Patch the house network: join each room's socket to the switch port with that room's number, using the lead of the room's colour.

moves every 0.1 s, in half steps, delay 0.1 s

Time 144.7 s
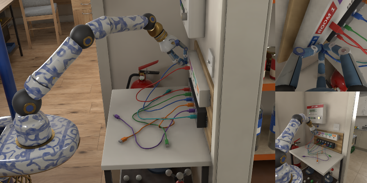C529 R542666634563578499422563499010t500492645i512508647m486509646e436614588

R494504501499502484500t500497500i501501499m499501499
R484508501499502470500t500496500i502502499m497502500
R478508502500500464500t500491501i504503500m495503501
R480508501501498467500t500491501m497502500
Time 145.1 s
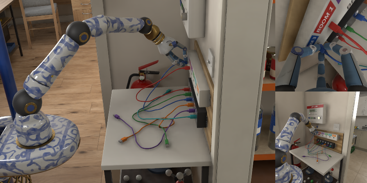C529 R541667634574567498433574499017t500488645i515509646m484510646e428607590

R486506500501500482500t500494501i502501500m499500500
R494502499501500494500t500498501m501499500
hold
Rt500501501i499499501
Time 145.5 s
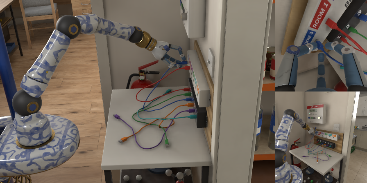C529 R538668634582558500442582499025t500480646i517511646m482511646e423605592

Rt500504500i497498500m503498500
Rt500505500
Rt500505500i496497500m503498500
Rt500505500i496497500m503498500
